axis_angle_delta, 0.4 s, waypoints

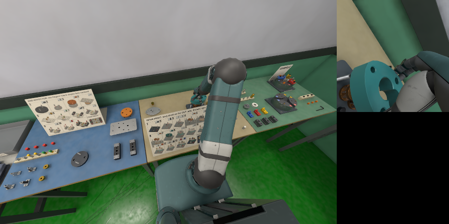R 612 -223 142, 1 -33 -94, 100 4 0, 83, tips 16 -2 125, 21 96 126, 4 97 125. Base. Camera 14 157 818, 59 -12 -80, -20 -98 0

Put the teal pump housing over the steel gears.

position: -0.1 0.0 -3.5; rotation: -0.30 -0.77 0.56 0.2; gripper: 6.8; thumb: -0.1 3.1 0.0; index: -0.1 -2.0 0.1; middle: 0.0 -1.0 0.0
base: 0.0 0.0 0.0
